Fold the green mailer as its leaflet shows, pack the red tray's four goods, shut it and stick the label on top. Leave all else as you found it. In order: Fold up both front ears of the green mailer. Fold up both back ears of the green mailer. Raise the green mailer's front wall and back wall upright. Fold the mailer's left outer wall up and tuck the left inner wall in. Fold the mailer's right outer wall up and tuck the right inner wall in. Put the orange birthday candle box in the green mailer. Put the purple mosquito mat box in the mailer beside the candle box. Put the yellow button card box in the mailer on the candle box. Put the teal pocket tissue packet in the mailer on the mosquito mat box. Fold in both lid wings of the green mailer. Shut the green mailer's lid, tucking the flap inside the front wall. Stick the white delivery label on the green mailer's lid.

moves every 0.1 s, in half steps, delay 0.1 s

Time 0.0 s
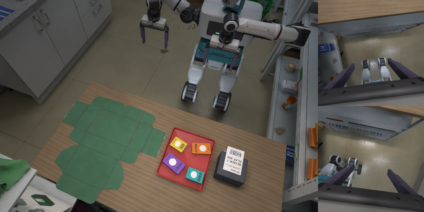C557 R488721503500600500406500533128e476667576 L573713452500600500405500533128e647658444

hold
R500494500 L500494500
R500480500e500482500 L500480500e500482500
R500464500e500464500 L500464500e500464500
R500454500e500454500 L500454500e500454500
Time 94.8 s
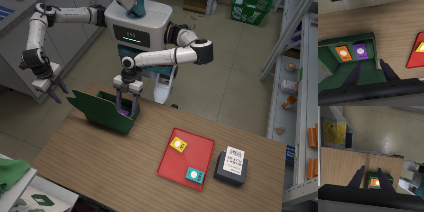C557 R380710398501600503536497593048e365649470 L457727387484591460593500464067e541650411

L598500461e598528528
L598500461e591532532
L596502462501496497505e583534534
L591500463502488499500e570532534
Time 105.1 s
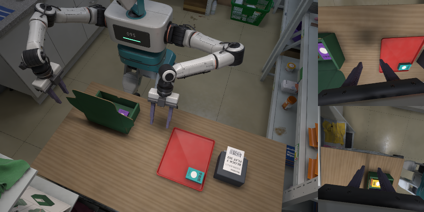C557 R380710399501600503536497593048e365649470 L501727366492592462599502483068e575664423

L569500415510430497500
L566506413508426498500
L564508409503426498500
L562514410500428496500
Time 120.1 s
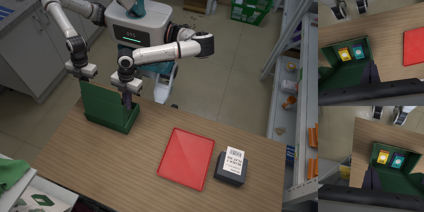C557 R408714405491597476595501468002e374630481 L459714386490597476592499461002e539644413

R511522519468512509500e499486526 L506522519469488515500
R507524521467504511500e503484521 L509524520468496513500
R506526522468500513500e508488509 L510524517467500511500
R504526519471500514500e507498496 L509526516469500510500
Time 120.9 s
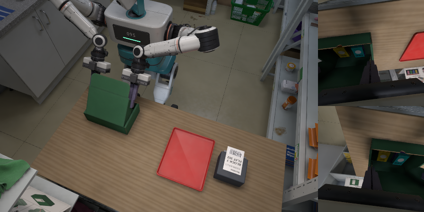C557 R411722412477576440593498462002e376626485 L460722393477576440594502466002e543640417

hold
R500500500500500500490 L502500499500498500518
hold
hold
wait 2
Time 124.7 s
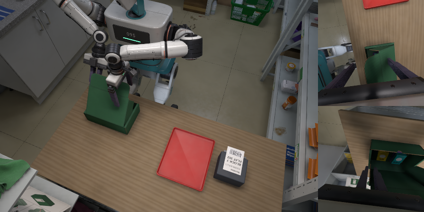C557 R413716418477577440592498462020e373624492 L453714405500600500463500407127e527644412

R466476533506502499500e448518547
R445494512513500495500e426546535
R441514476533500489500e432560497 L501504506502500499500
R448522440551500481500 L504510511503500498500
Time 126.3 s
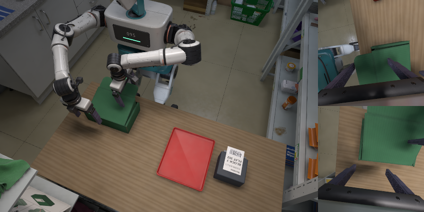C557 R415733379508600504593494463120e393665448 L456725413506599513463514408126e526649409

R562530488499500498500
R531518494
hold
R499500498
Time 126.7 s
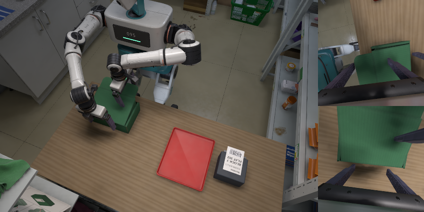C557 R426738377509599505593493463120e399669446 L456725413506599513463514408126e526649409

hold
hold
hold
R505498509500498500500 L491508484498498501500
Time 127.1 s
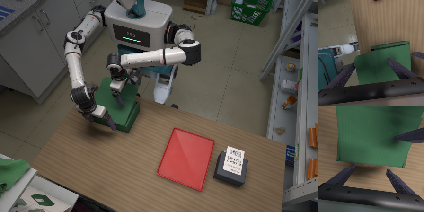C557 R426738377509600504593493463120e398668446 L456725413506599513463514408126e526649409

R509498516500496500500 L486516471497496502500
R506500510 L489518476489496504500
L493520488482498508500
L494518490476498511500
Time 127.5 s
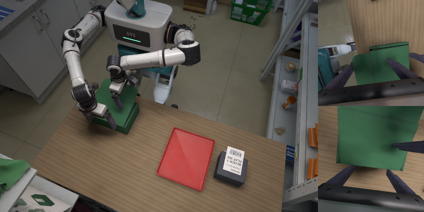C557 R426738378509600502593493464120e396667447 L454727411503600508464509407128e526650409

L495512487474498510495
R506502510 L493506483475498509500
L493500479478498510493
L489496472480498509500e506482510
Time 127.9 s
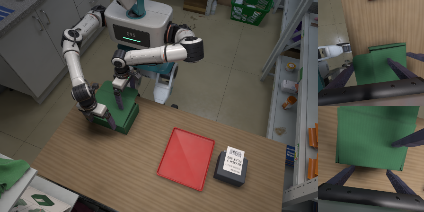C557 R426738377508600502593493463120e396666447 L454730411498600493464492407123e529647410

L486494467482500508494e500484509
L484492463483498507500e499490507
L486494462483498507490e500494504
L485498460485498506500e497496502
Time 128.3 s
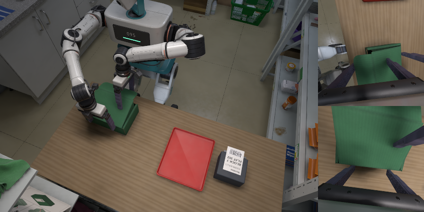C557 R425738376508600500592493462120e395666447 L453728407493598482464481408116e530644412

L487510464493498504488
L488512466495498503500
L491522471500498500490
L494516476502498499490
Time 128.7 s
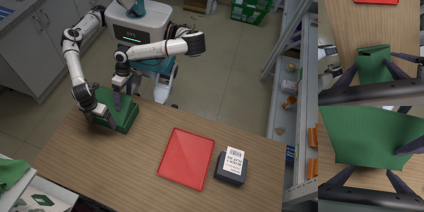C557 R426738378508600502593493463120e395666447 L450726400489595471466469411097e530642413

L495518482504498500490
L495514482504498500490
L497518486504498500493
hold
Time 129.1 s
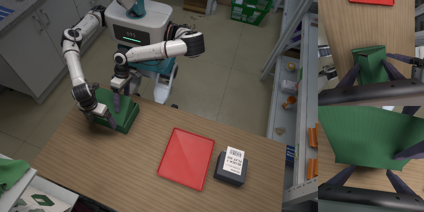C557 R426738378509600503593493463121e396666447 L449727396488594467467465412082e529643413

hold
L502510499
hold
hold
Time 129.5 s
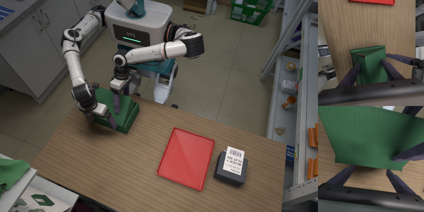C557 R426738378509600503593493464120e396666447 L448728396488594468467466412082e529643412

hold
R500500500500500500500 L500500500500500500500
hold
hold
hold
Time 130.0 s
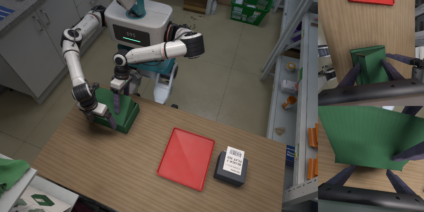C557 R426738378509600503593493463120e395666447 L449728396488594468467466412082e529643412

hold
R501504502502498499500 L501506497502500499500
R504506503503496501500 L501510497503498498500
R505504504
R505502504502498499500 L502510499504500500500
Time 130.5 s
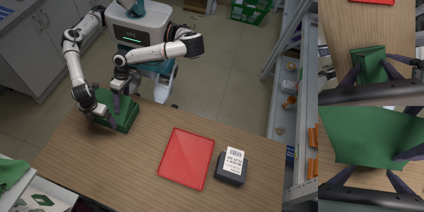C557 R426738378509600503593493464120e396667447 L448728396488594468467466412082e528644412

hold
R502502503
R499502503502498499490 L503508501503500498505
R482496501500500500500 L502510503511502496500
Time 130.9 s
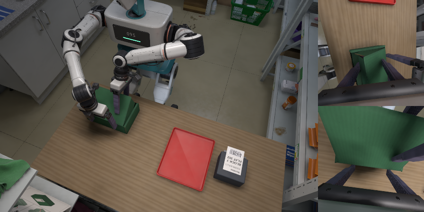C557 R426738378509600503593493464121e396667447 L448728396488594469467467412082e529644412

R461490499498502501460 L502514508520506491508
R443482500499502503460 L504518511526504490500
R434476509498502505460 L505518513526502490500
R424468524497502506460 L507522517525502488500
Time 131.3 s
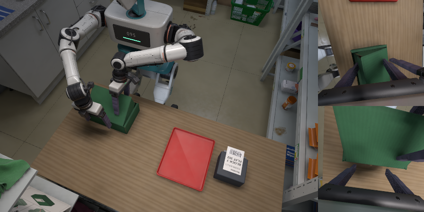C557 R417735379508600503593494463091e389664449 L449729397492598481464479409091e527647410

R416464538498500508460 L507522517525500488503
R413462546499500507463 L506516515525500488500
R418464550499500507500 L505516513524500489508
R428468563 L507516517522500490500
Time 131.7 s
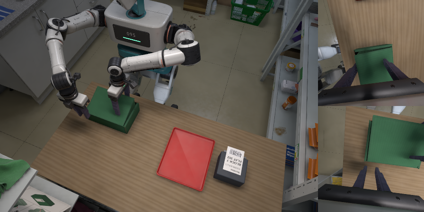C557 R399727387502600500593498463024e373655460 L450731400498600496463495407102e524651408

R439470575502500503500 L507514517518502492500
R447472585e440468577 L507516517
R455476583e448474575 L505520509506500499500
R474486551 L504518507
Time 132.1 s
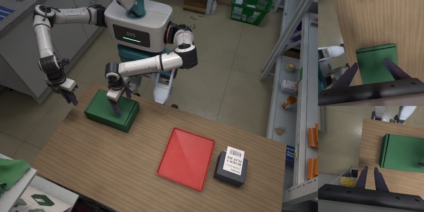C557 R387722401500600500593500463024e362650472 L451733402501600504462504407103e523653407

R491496517502500499500 L503512505505500497503
hold
R501500497
hold
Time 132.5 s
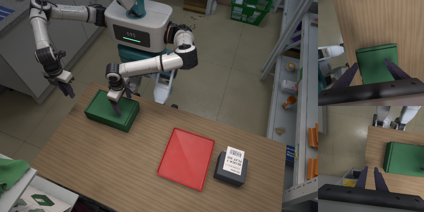C557 R384720408500600500593500463024e358649478 L451733402501600504463504407103e523653407

hold
hold
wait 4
R500502496
hold
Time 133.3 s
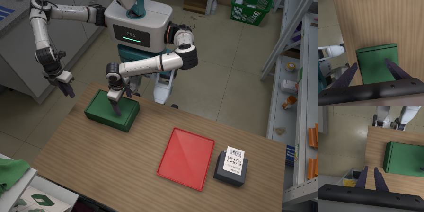C557 R384719408500600500593500463024e358649478 L451733402501600504463504407106e523653407

R499500498
hold
L505504502503500498460
L515470498502500499460
L531436490500500500460e533468514
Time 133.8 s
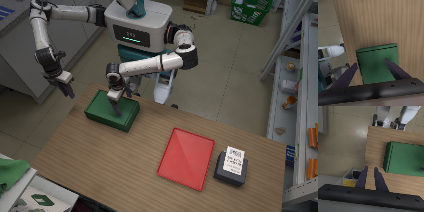C557 R384720407500600500593500463024e358649478 L451733402502600504463504407106e524653407

L565442473490500503500
L600472458479500507460
L616488453477500508460
L616490453477498508464
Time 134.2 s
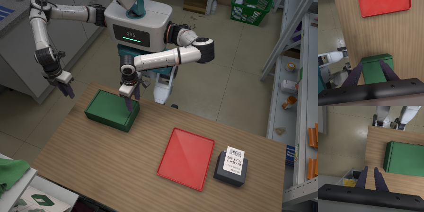C557 R384720407500600500593500463024e358648478 L471723394496600492463491408066e547649413

L615490452477498508500e629526547
L615490452477500508500e625538556
L617490451477500508500e618554563
L617490451476498506500
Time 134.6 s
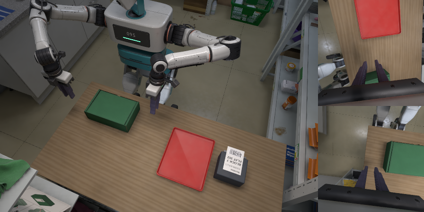C557 R384719407500600500593500463024e358648478 L496720384489596474465472411030e575658425

L615492452476498506500
L615494452476498506500
L618496452477498508500
L618500452477498508500
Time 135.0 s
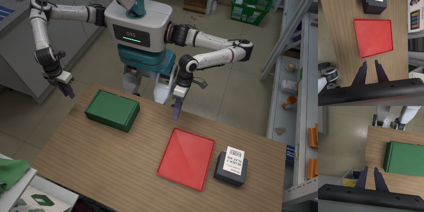C557 R384720407500600500593500463024e358648478 L519719376484590460468457416030e590673438

L618502452474498507500e537600587
L617504451474498507500e522594580
L615504452477498508500e510586570
L616506453477498508500
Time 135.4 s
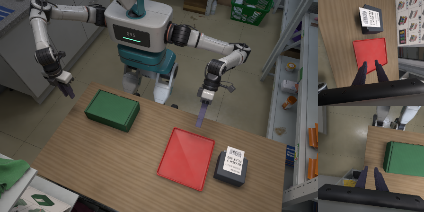C557 R384719407500600500593500463024e358648478 L548720364478578442473438427030e599699460

L616506453477498508500
L617504455477498508500e494546538
L617502455474498507500e490542524
L611508456474500507500e489538518
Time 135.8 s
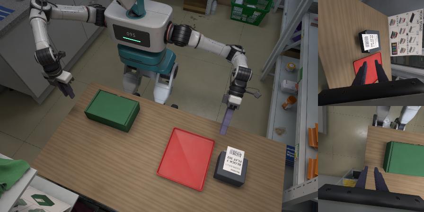C557 R384720408500600500593500463024e358649478 L570720356474567431477426437030e598708468

L583528468473498508500e486544524
L548546480473498508500e480554530
L520540491482498505500e483542523
L505524497e491518509
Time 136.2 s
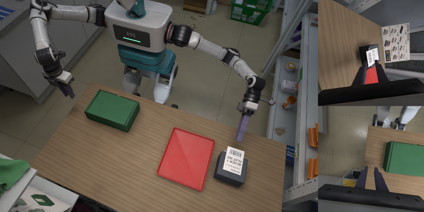C557 R384719407500600500593500463024e358649478 L586728350470550419483414452030e594720474

L498510501500500500500
hold
hold
hold
L497510486
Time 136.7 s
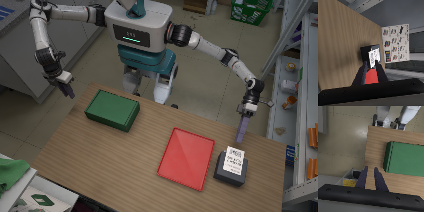C557 R384720407500600500593500463024e358649478 L586730350470550419483414453030e594720475

L493520472
L492520470
L493514474
L494510476e507480484
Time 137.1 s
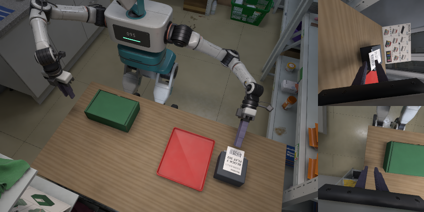C557 R384720407500600500593500463024e358649478 L585733345470550419483414452030e594718471

L493506479499502498486e509476488
L496498489
L498488497500500500500
L500488500
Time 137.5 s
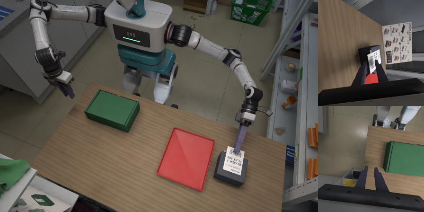C557 R384720407500600500593500463024e358649478 L584733341470550419482414453016e596715469

hold
hold
L500500500500500500484
hold
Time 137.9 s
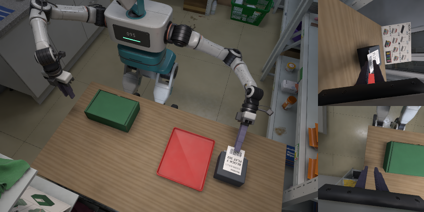C557 R384720407500600500593500463024e358649478 L584732341470550419482414453016e596714469

hold
hold
L497494495
L495476487504500500500
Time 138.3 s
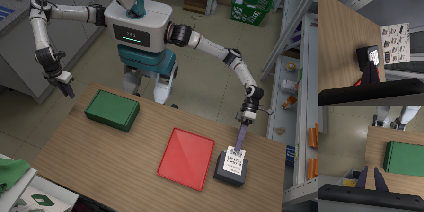C557 R384720408500600500593500463024e358649478 L584731341470549418483413454000e596714469

L491458480508500498500
L489450476509500495500
L494442485509500495500e505460468
L494434494506500499500e501468469
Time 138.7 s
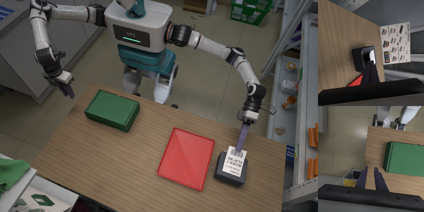C557 R384720407500600500593500463024e358649478 L582724338471554421481416449000e598707463

L475442500503500498500e501476481
L448458509503500498500e501484490
L414478518e502492499
L390494525e501498502
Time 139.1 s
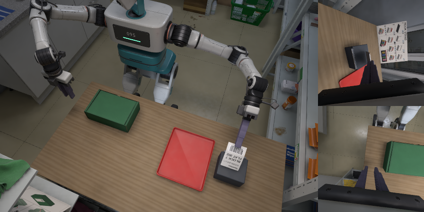C557 R384720407500600500593500463024e358649478 L576712338472558423480418446000e598701459

L379500529e500498500
L377502530e501488493
L376502528
L376502528
